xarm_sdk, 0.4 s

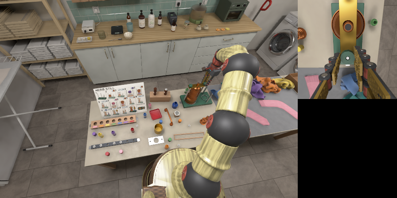R 705 -310 1085, 0 0 -100, 99 16 0, 27. Base. Camera 51 183 1895, 53 -2 -85, -3 -100 0
arm.set_servo_cartesian([705.4, -310.3, 1085.2, -179.7, 0.1, 99.4])
arm.set_gripper_position(173)
base.move(0.0, 0.0, 0.0)

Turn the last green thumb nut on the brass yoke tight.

arm.set_servo_cartesian([706.7, -309.2, 1085.4, -179.7, 0.2, 47.2])
arm.set_gripper_position(102)
base.move(0.0, -0.1, 0.0)
